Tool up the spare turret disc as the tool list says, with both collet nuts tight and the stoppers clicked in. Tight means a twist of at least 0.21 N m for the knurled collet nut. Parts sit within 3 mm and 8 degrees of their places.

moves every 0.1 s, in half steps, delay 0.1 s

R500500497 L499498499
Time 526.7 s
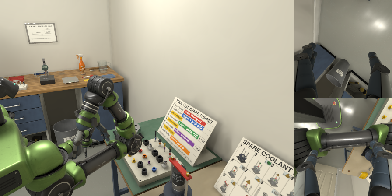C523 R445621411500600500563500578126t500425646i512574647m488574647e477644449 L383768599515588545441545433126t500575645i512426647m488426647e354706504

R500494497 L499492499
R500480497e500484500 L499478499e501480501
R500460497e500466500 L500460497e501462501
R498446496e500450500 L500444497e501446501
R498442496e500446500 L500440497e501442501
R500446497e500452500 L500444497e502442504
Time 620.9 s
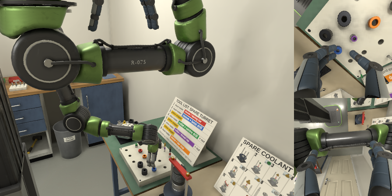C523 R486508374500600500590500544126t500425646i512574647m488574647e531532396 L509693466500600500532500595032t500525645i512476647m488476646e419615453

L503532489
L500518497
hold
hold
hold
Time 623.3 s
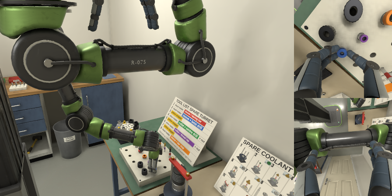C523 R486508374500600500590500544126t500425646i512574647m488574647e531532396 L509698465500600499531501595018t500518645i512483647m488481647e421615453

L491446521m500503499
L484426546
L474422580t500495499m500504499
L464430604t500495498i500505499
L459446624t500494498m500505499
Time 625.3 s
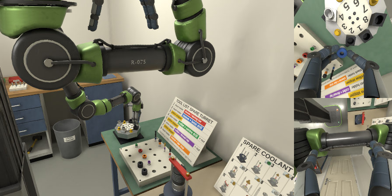C523 R486508375500600500590500544126t500425646i512574647m488574647e531532396 L481676558498600497531504595018t500517645i512483647m488482646e419612479

L489520526
L495516509
L497508500
hold
hold
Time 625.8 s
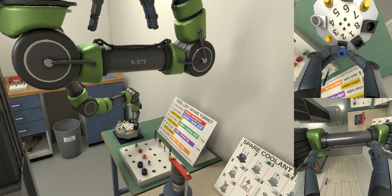C523 R486508375500600500590500544126t500425646i512574647m488574647e531532396 L480680562498600497531504595018t500517645i512483647m488482646e420611481

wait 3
L500498497
hold
hold
L498498496503500503500
L498498496503500506500
L500502494503500506500
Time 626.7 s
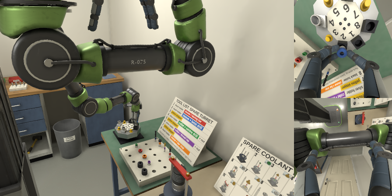C523 R486508375500600500590500544126t500425646i512574647m488574647e531532396 L480680561497600498531503595018t500517645i512483647m488482646e420611481

L498508496
L497514497
L497520497
L499522499
L499520499
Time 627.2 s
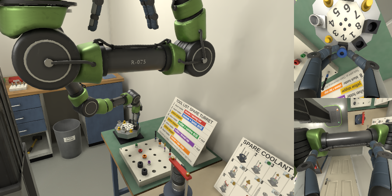C523 R486508375500600500590500544126t500425646i512574647m488574647e531532396 L480683561496600498531503595018t500517645i512483647m488482646e420611481

L500512497
hold
hold
hold
L497500497t500497499i500503499m500502499
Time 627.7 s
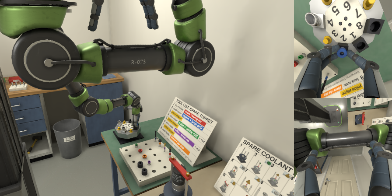C523 R486508375500600500590500544126t500425646i512574647m488574647e531532396 L480685561496600498531503595018t500517645i512483647m488482646e421611481

Lt500499500i500501500m500500501
Lt500502500i500498500m500498500
Lt500503500i500497500m500497500
Lt500503500i500496500m500496500
Lm500498500
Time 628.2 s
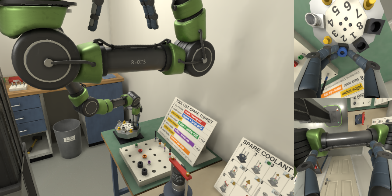C523 R486508375500600500590500544126t500425646i512574647m488574647e531532396 L480685561496600498531503595024t500521645i512480647m488478646e421611481

Lt500502500i500497500
Lt500502500
L499490499
L500480497
L504468482t500503500i500498500m500498500
L510462454t500502500
L518468420501498499500t500502500
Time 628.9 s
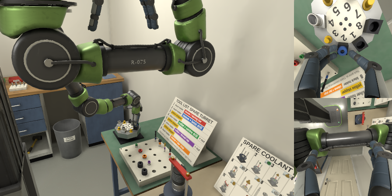C523 R486508375500600500590500544126t500425646i512574647m488574647e531532396 L480682560496600498531503595029t500524646i512477647m488477647e419612479

L524480393501496499500
L527496376501494499500
L528506369
L529516368500496497500
L529520371500496497500
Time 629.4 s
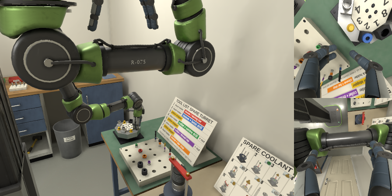C523 R486508375500600500590500544126t500425646i512574647m488574647e531532396 L485680537497600500529501596032t500525646i512476647m488476647e413616466

L529526371498496496500
L529528371498494496500
L528532372
L530536373499496499500
L525540381499496499500
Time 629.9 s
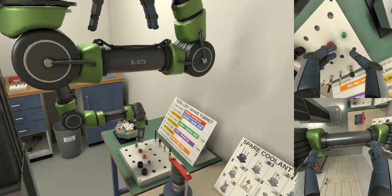C523 R486508375500600500590500544126t500425646i512574647m488574647e531532396 L491685511499600500525500597032t500525646i512476647m488476647e409617459

L524544391499496499500
L518542415500496497500
L510542446
L504534473
L501526490
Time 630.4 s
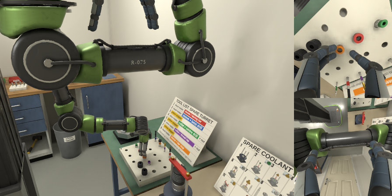C523 R486508374500600500590500544126t500425646i512574647m488574647e531532396 L496694492500600500523500597032t500525646i512476647m488476647e410617457

L500516497
hold
hold
hold
L497500500t500496500i500505500m500504500
L497502500t500495500i500506500m500505500
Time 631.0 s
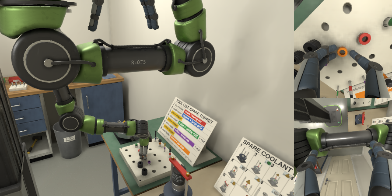C523 R486508375500600500590500544126t500425646i512574647m488574647e531532396 L496697491500600500523500597032t500525646i512476647m488476647e410617457

Lt500495500
Lt500495500i500506500m500505500
Lt500495500i500506500m500505500
Lt500495500i500506499m500505500
Lt500499500i500503499m500501500
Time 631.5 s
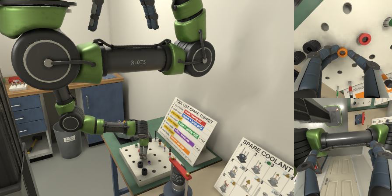C523 R486508375500600500590500544126t500425646i512574647m488574647e531532396 L496698492500600500523500597019t500519646i512483648m488483647e410617457

Lt500495498i500504498m500502499
Lt500492497i500506498m500505498
L497498500i500506498
L497486500i500507497
L497472503
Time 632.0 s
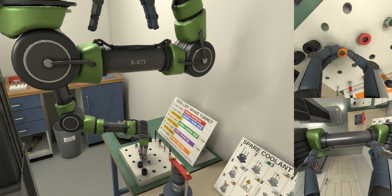C523 R486508375500600500590500544126t500425646i512574647m488574647e531532396 L496698492500600500523500597018t500518646i512483647m488483647e410617457

L495448517
L487430537
L476424568
L470430595499500501500
L463442614
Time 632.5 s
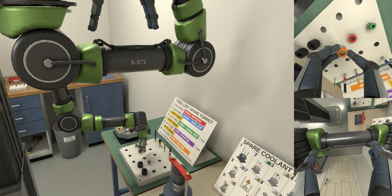C523 R486508374500600500590500544126t500425646i512574647m488574647e531532396 L493685501500600499523501597017t500518646i512484647m488483647e407617458

L462454624
L461464628
L459468630500500500500
L459474630
L456478630
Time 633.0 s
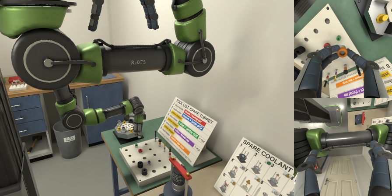C523 R486508375500600500590500544126t500425646i512574647m488574647e531532396 L485677527500600498523502597017t500518646i512484647m488483647e410617463

L458482631501500501500
L458484631
L459488630
L458490631500500500500
L458494631
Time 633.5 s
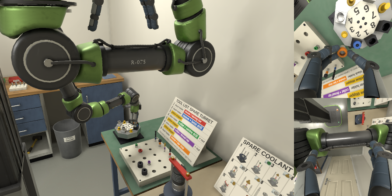C523 R486508375500600500590500544126t500425646i512574647m488574647e531532396 L478675555499600497523503597017t500518646i512484647m488483647e416614475

L458496628
L460502620500500500500
L464508607
L474516580
L484520548501500501500
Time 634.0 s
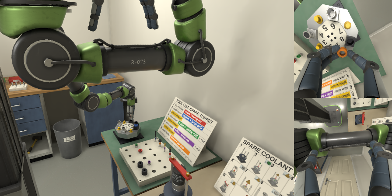C523 R486508375500600500590500544126t500425646i512574647m488574647e531532396 L470676579499600496523504597017t500518646i512484647m488483647e421607492

L492520520
L496514504
L497508497i500506499m500506498
hold
hold
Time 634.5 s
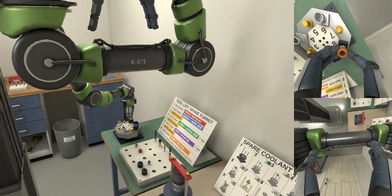C523 R486508375500600500590500544126t500425646i512574647m488574647e531532396 L469680582498600497523503597017t500518646i512483647m488483647e422605494

hold
L497500497503500494500t500495498i500505498m500504498
L497502497505500491500
L496506496
L497508497503500494500i500505499m500504499
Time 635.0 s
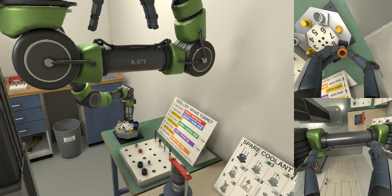C523 R486508375500600500590500544126t500425646i512574647m488574647e531532396 L469680582502600499523501597018t500518645i512483647m488483646e420607493

L500514497
L500518497
L500520497
L499518499
L499512499
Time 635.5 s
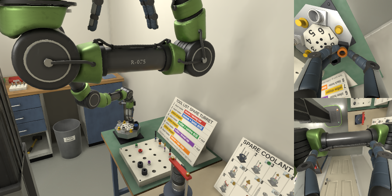C523 R486508375500600500590500544126t500425646i512574647m488574647e531532396 L469684582503600499523500597018t500518645i512483648m488483646e420606493

hold
hold
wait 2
Lt500496499i500504499m500504499
Lt500499500i500501500m500501500
Lt500501500i500499500m500499500
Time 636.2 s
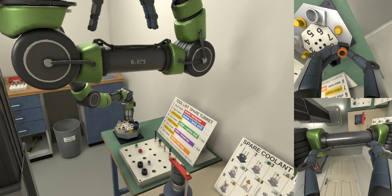C523 R486508375500600500590500544126t500425646i512574647m488574647e531532396 L469685582503600499523500597018t500518645i512483648m488483646e421606494

Lt500502500i500498500m500498500
Lt500503500i500496500m500496500
Lt500503500i500496500m500495500
hold
Li500496500m500498500
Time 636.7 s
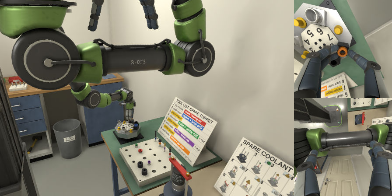C523 R486508375500600500590500544126t500425646i512574647m488574647e531532396 L469685582503600499523500597027t500523646i512479648m488478646e421606494

L500496497i500498499
L500486497i500499499
L501474490t500497500i500504499m500503500
L509464467t500496499i500505499m500502500
L520460436500498500500t500498500i500503500m500503500
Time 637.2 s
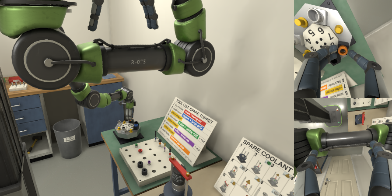C523 R486508375500600500590500544126t500425646i512574647m488574647e531532396 L470682581503600499523500597024t500521646i512480647m488479646e420607492

L529466403t500497499i500502499
L535474382500496503500t500501500i500500501
L541486370t500501500i500500501
L544492367500496503500t500501500i500499500
L542498369
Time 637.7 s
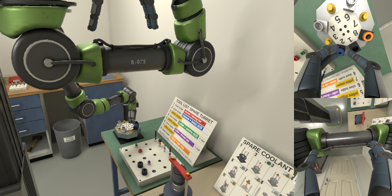C523 R486508375500600500590500544126t500425646i512574647m488574647e531532396 L477678558502600500521500598022t500520645i512481647m488481646e416614476

L542502369
L541506367500496500500
L541508367
L541510367499496501500
L541512370
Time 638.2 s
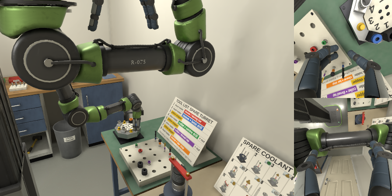C523 R486508375500600500590500544126t500425646i512574647m488574647e531532396 L486679531501600500519499598022t500520645i512480646m488481646e411616464

L542514369499498501500
L541518370
L542520372499496499500
L541524370497496500500
L539526372
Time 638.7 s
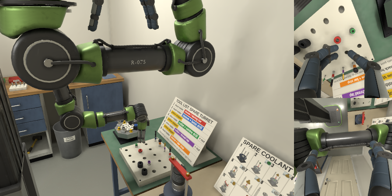C523 R486508375500600500590500544126t500425646i512574647m488574647e531532396 L494683504501600500516500599022t500520645i512480646m488481646e409617459

L539532372499496501500
L537538383
L533544396
L522546427
L512546456
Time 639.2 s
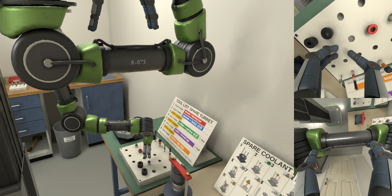C523 R486508374500600500590500544126t500425646i512574647m488574647e531532396 L502691480500600500515500599022t500520645i512480646m488481646e415616456

L504536482
L500524494
hold
hold
L497500500
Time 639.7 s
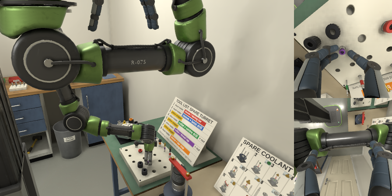C523 R486508374500600500590500544126t500425646i512574647m488574647e531532396 L502696478500600500515500599022t500520645i512480646m488481646e417616456

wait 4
L499500501
hold
hold
L497498500
L497498500
hold
hold
L497500500t500496500i500504500m500505500
L499502499
Li500504500
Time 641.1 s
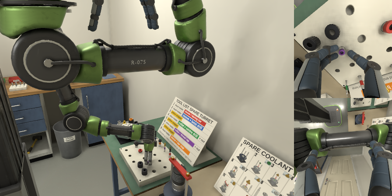C523 R486508374500600500590500544126t500425646i512574647m488574647e531532396 L502696478500600500515500599019t500519645i512482646m488483647e417616456

Lt500496500i500504500m500505500
Lt500496500i500504500m500505500
Lt500496500i500504500m500505500
Lt500496500i500504500m500505500
Lt500501500i500504500m500500499
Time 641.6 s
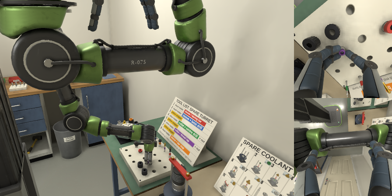C523 R486508374500600500590500544126t500425646i512574647m488574647e531532396 L502697478500600500515500599008t500514645i512487646m488489647e417616456

Lt500499500i500501500m500501500
L497498500t500496498i500502499m500504498
L499488501i500501499m500504499
L497476503
L489464514500498500500t500497499i500502499m500503499
